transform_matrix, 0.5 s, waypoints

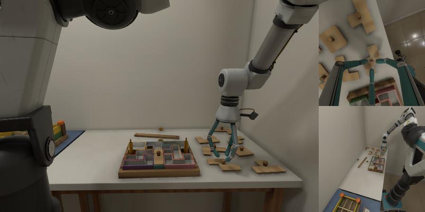R 108 -597 48, 0 0 -100, -37 93 0, 29, tips 0 -21 199, 18 10 200, -18 10 199. Base. Camera -336 -196 382, 93 -29 -24, -30 -95 -1
matrix: -0.928 -0.373 0.002 0.108 -0.373 0.928 0.001 -0.597 -0.003 0.000 -1.000 0.048; gripper: 0.029; thumb: 0.000 -0.021 0.199; index: 0.018 0.010 0.200; middle: -0.018 0.010 0.199
base: 0.000 0.000 0.000

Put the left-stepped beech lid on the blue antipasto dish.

matrix: -0.928 -0.372 0.002 0.109 -0.372 0.928 0.003 -0.596 -0.003 0.002 -1.000 0.024; gripper: 0.011; thumb: 0.000 -0.012 0.199; index: 0.009 0.005 0.199; middle: -0.010 0.006 0.199
